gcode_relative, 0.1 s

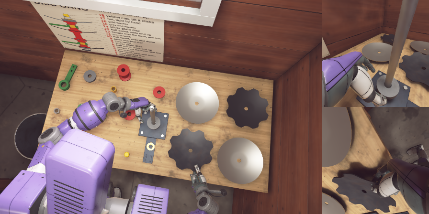R 295 -363 54, 89 38 -23, -21 -8 -97, 0, tips 16 49 121, 24 63 125, 6 63 124, -10 42 57. L 499 -96 87, -37 -43 -82, -77 64 1, 47, tips 15 -4 125, 15 -88 126, 6 -43 75, -10 -40 66. Base. Camera 219 -202 1349, 25 4 -97, 17 -99 0

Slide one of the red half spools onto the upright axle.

T1 G91 G1 X0.0 Y-0.9 Z6.8 A1.6 B-3.9 C0.0 S0.0
T2 G91 G1 X2.7 Y19.3 Z5.1 A0.0 B0.0 C-0.5 S41.6
T2 M100 (thumb) 0.0 2.8 0.0
T2 M100 (index) 0.0 4.3 0.0
